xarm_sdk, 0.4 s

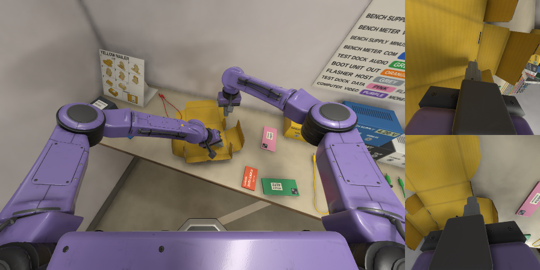R 639 -116 112, 6 1 -100, 8 -100 0, 0. L 504 -87 38, 20 -58 -79, 6 -80 60, 0. Base. Head 0 56. Camera 121 0 685, 56 0 -83, 0 -100 0
right.set_servo_cartesian([638.9, -116.4, 111.9, -179.9, -3.4, 4.3])
right.set_gripper_position(0)
left.set_servo_cartesian([504.3, -87.3, 37.9, 142.9, -7.2, 10.1])
left.set_gripper_position(0)
base.move(0.0, 0.0, 0.0)
head.move(0.0, 56.0)

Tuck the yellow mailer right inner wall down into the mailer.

right.set_servo_cartesian([677.8, -112.8, 85.1, -180.1, -5.9, 4.3])
right.set_gripper_position(2)
left.set_servo_cartesian([488.3, -89.2, 37.6, 141.7, -7.8, 10.5])
head.move(-0.1, 56.0)
